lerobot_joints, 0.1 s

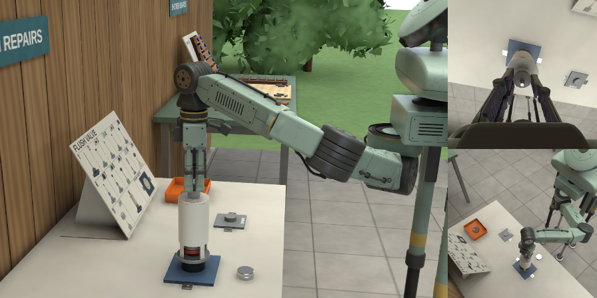R joints -66 109 72 91 -110 -107 -44, 703 143 235, 0 0 -100, 21 -98 0, 32. Torso joints 603. Base. Camera 496 1372 691, 11 -95 -29, -99 -12 2
{"j1.pos": -65.7, "j2.pos": 108.8, "j3.pos": 72.1, "j4.pos": 91.4, "j5.pos": -110.0, "j6.pos": -106.7, "j7.pos": -43.7, "grip.pos": 27, "t1.pos": 602.9, "forward.pos": 0.0, "left.pos": 0.0, "turn_left.pos": 0.0}

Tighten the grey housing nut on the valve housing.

{"j1.pos": -65.3, "j2.pos": 107.5, "j3.pos": 70.8, "j4.pos": 91.5, "j5.pos": -108.8, "j6.pos": -108.1, "j7.pos": -33.8, "grip.pos": 18, "t1.pos": 602.8, "forward.pos": -0.1, "left.pos": -0.2, "turn_left.pos": 0.0}
